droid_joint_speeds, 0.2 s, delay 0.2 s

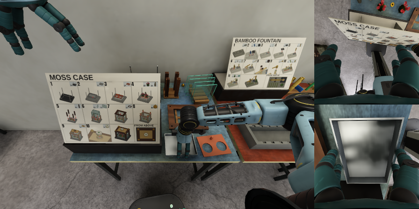R joints 83 52 -109 122 72 -72 -98, 365 -166 32, 0 0 -100, -99 13 0, 112, tips 19 -66 131, 19 66 131, -19 66 131, -19 -66 131. L joints 140 30 -112 65 -53 112 -56, 486 214 482, 0 0 -100, 0 -100 0, 112, tips 19 66 131, 19 -66 131, -19 -66 131, -19 66 131. Torso joints 702. Base. Head -8 48. Camera 132 -12 601, 67 -10 -74, -15 -99 0

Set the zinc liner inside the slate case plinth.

[-0.01, 0.00, 0.02, 0.00, 0.00, -0.01, 0.00, 0.00, 0.000, 0.012, 0.000, 0.000, 0.000, 0.000, 0.000, 0.000, 0.000, 0.000, 0.011, -0.001, 0.00, 0.00, 0.00, 0.00, 0.00, 0.00, 0.00, 0.00, 0.000, 0.000, 0.000, 0.000, 0.000, 0.000, 0.000, 0.000, 0.000, 0.000, 0.000, 0.000, 0.000, 0.000, 0.000, 0.00, 0.00, 0.00]
